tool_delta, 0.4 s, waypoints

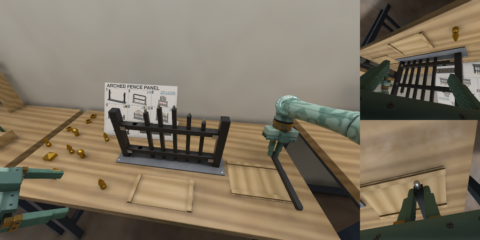R 404 476 416, -3 97 -25, 99 0 -14, 15. L -299 348 181, 56 70 44, -62 0 79, 110. Base. Head -14 36. Camera 562, 0 58 81, 100 0 0

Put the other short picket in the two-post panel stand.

R419410425500527500485 L500500500 B500500500
